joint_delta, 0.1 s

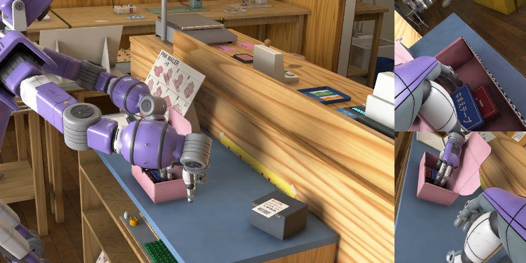R joints 70 73 -39 45 122 -90 -97, 429 -545 928, 7 12 -99, 47 87 14, 40, tips 15 20 124, 24 74 125, 7 75 125, -10 40 66. L joints 92 -8 -87 58 86 -50 -32, 464 -235 834, 0 0 -100, 1 100 0, 84, tips 15 3 124, 24 -96 126, 6 -96 125, -10 -42 59. Torso joints 433. Base. Camera -177 -1813 1670, 41 83 -37, 90 -43 3

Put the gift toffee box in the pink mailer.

R500500500500500500500499t500500500i500499500r500501500 L500500500500500500500502t500502500i500500499m500499500r500501505 B500500500
